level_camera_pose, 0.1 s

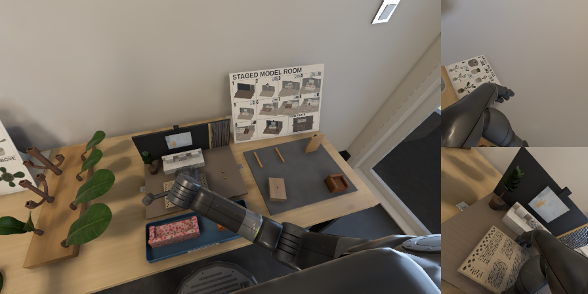R -125 649 335, 5 100 5, -27 -3 96, 96, tips 16 -14 122, 22 103 124, 3 103 124, -13 112 119, -28 109 99. L -532 287 54, 35 -13 93, 94 4 -35, 96, tips 15 12 123, 21 -106 124, 4 -106 125, -13 -107 122, -28 -104 102. Base. Head -14 50. Camera 665, 0 77 64, 100 0 0
R469662334505600505473497596096t500500500i500500500m500500500r500500500l500500500 L367572264535487593594504465096t500500500i500500500m500500500r500500500l500500500 B500500500 E500500

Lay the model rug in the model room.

R469663334505600505472497596087t500504501i500497501m500498500
